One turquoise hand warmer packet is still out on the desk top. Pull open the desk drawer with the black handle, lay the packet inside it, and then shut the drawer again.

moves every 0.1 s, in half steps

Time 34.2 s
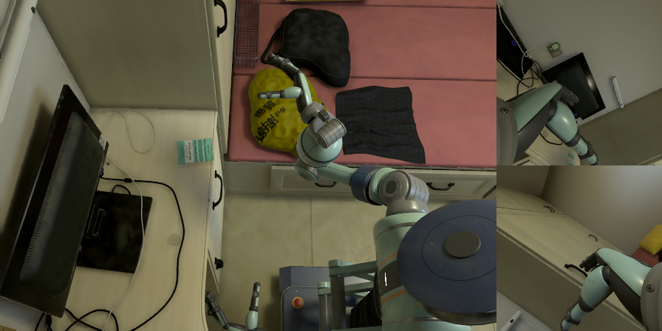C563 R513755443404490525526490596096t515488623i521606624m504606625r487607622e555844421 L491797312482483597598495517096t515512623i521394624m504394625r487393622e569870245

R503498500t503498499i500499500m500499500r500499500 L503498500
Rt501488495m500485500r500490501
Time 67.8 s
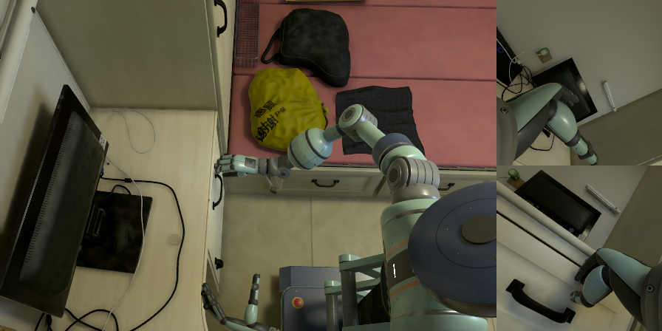C563 R479886437424564506436423506029t515527625i521569626m504573627r487567621e589818445 L490775312482483597598495517096t515512623i521394624m504394625r487393622e569848245

R582478498t500489500i500509500m500510499r500510500
R586478496t500489500i500508500r500511500e532466527
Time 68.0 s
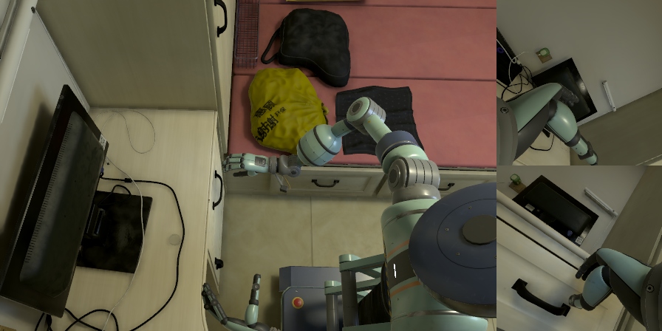C563 R488884437424564506436424506042t515521625i521575626m504580626r487574621e595814449 L491775312482483597598495517096t515512623i521394624m504394625r487393622e569848245

R579480495t500489500i500509500m500503499r500511500
R562486497t500489500i500510500m500507500r500511500
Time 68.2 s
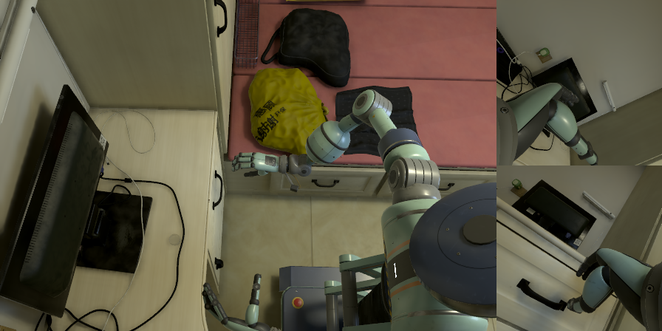C563 R496882436424565506436424506052t515514625i521581626m504581626r487581622e599809452 L491775312482483597598495517096t515512623i521394624m504394625r487393622e569848245

R546490500t500489500i500511500m500509500r500511500
R526492499t500489500i500511500m500510500r500511500
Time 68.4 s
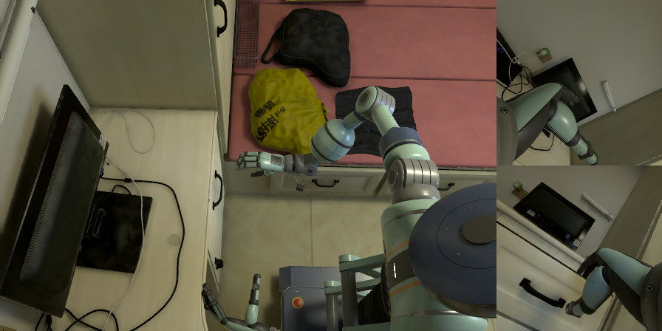C563 R500881436424565506436424506066t515507625i521588626m504587626r487588622e601807453 L491775312482483597598495517096t515512623i521394624m504394625r487393622e569848245

Rt500489500i500510500m500510500r500510500
Rt500489500i500510500m500511500r500510500
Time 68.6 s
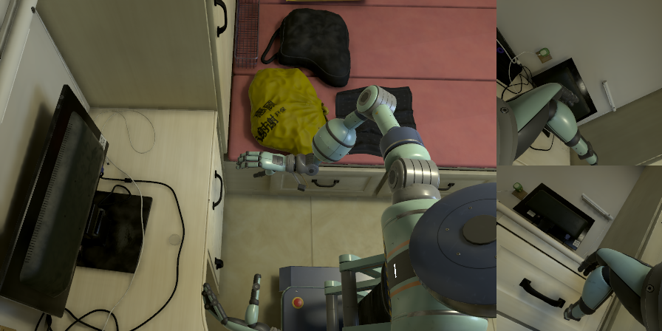C563 R500881436424564506436424506080t515499625i521595626m504594626r487595622e602806454 L491775312482483597598495517096t515512623i521394624m504394625r487393622e569848245

R500500500t500489499i500510499m500511499r500509500
Rt500490498i500509498m500510499r500510500
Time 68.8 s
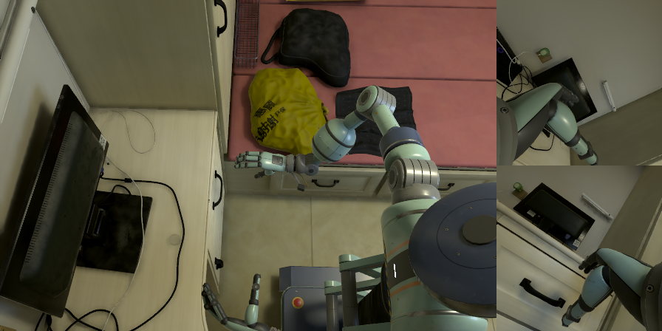C563 R500881436424564506436424506094t515492624i521602625m504601625r487601622e601806454 L491775312482483597598495517096t515512623i521394624m504394625r487393622e569848245

hold
hold
